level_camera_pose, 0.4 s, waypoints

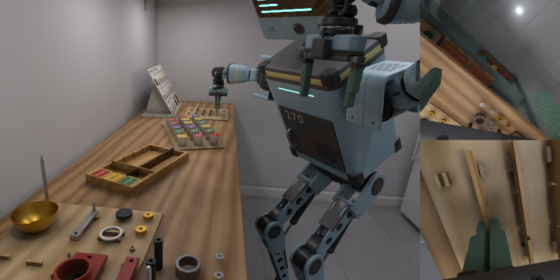R 65 373 1776, 0 100 0, -100 0 5, 3. L 249 94 620, 0 100 0, 45 0 -89, 110. Base. Camera 421, 2 31 95, 100 -5 0
R516593694500600500400500505003 L562523405500600500545500411110 B500500500

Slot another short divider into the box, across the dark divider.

R512580683500600500400500498000
